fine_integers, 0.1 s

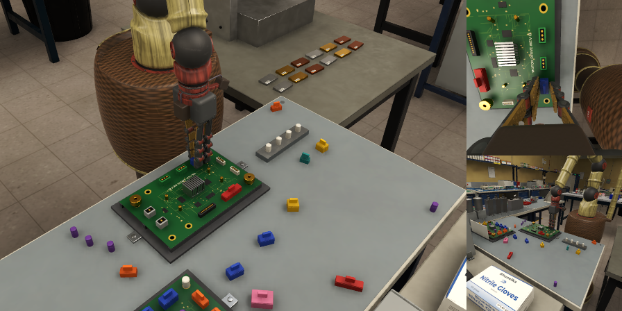R 372 -172 929, 0 0 -100, -100 0 0, 22. Base. Camera 994 -690 1610, -53 55 -65, 71 70 1
37221,-17172,92944,22233,-22187,-10,2241,0,0,0

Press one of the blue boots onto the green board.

37220,-17178,92952,22242,-22182,-28,2724,9,4,0
